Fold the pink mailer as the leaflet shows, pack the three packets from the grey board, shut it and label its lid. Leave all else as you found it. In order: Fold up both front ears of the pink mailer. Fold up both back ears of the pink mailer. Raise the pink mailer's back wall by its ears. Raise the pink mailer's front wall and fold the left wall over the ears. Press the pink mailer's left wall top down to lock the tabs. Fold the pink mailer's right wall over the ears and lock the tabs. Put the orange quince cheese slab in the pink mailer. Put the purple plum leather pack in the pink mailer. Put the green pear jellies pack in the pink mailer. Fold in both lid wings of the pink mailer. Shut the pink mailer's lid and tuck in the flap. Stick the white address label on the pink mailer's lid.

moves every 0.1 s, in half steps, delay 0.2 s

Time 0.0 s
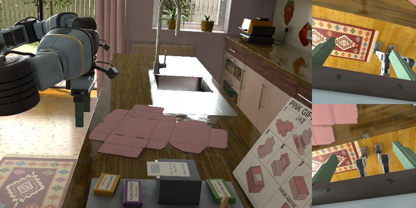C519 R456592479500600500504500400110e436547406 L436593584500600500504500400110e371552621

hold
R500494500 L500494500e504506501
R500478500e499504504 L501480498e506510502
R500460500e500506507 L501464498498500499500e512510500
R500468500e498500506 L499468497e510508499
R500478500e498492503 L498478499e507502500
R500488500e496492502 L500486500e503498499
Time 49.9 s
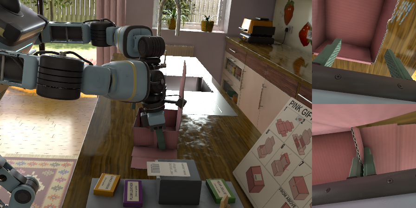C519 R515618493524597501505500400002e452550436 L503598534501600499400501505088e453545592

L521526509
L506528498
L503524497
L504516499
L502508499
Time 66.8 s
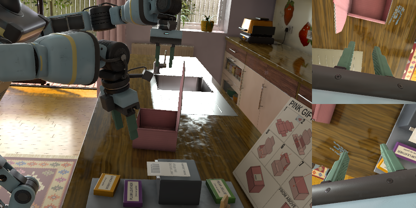C519 R488593458520597517562501421064e419537398 L514566555499598483400500507036e451532602

R482502432504464491500
R480502433504464491500
R480502433504464491500
R480502433502464491500
R480504433502464491500
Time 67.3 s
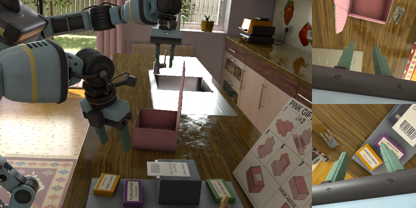C519 R482593440521594527584497446064e403544389 L514566555499598483400500507036e451532602

R480504433502464491500
R482502432504464491500
R481502437502466493500
R488502462501478496500
hold
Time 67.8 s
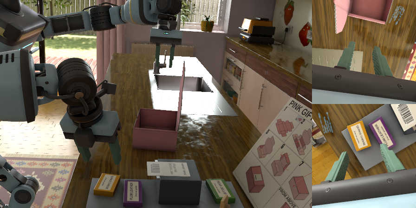C519 R477594421518591537597490477064e392547386 L514566555499598483400500507036e451532602

hold
hold
hold
hold
hold
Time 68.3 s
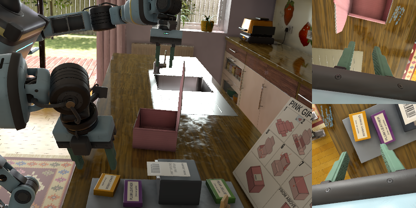C519 R475594416516591539598488486064e390547386 L514566555499598483400500507036e451532602

L498498501
hold
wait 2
R506538521500502500497
R511572541
R509574543500502500500
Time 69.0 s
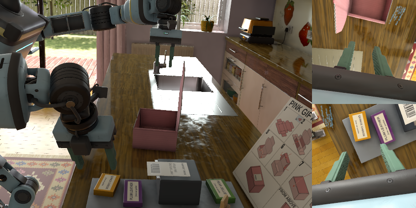C519 R475594417516591539598488486064e390547386 L514566555499598483400500507036e451532602

R507554533
R505528517
hold
R500500500
hold
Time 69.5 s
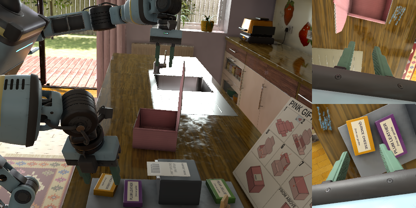C519 R478609425517591538598488485061e394549387 L514566555499598483400500507036e451532602

R500502500
R502514508
R505528513500500500495
R506532515e515498502
R505526511500500500495e511496501
R502512506500500500497
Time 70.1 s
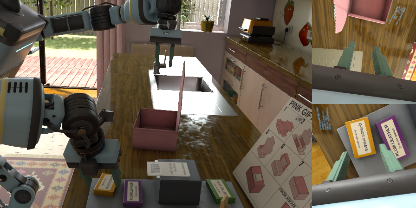C519 R478612427517591538598488485059e395549387 L514566555499598483400500507036e451532602

hold
hold
R500500500500500500495
hold
R500500500500500500495
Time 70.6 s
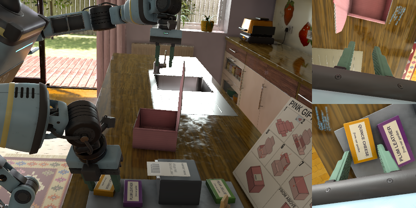C519 R479615428517591538598488485053e397549387 L514566555499598483400500507036e451532602

hold
R499496498500500500495
R498480492
R493460483500500500504
R490442476
R486428471
R485422467
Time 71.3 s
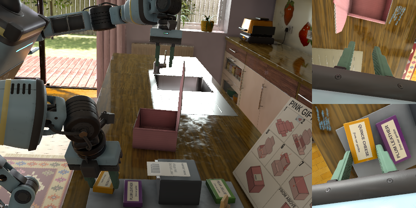C519 R478611426517591538598488485048e395549387 L514566555499598483400500507036e451532602

R486428469
R491454482
hold
hold
hold
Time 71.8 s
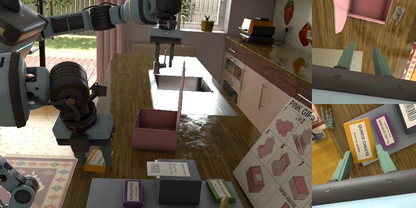C519 R475594419517591538598488485048e389548386 L514566555499598483400500507036e451532602

hold
R511500534500516500500
R520498569500532500500
R524498585499538498500
R524498585501538498500 L501500502
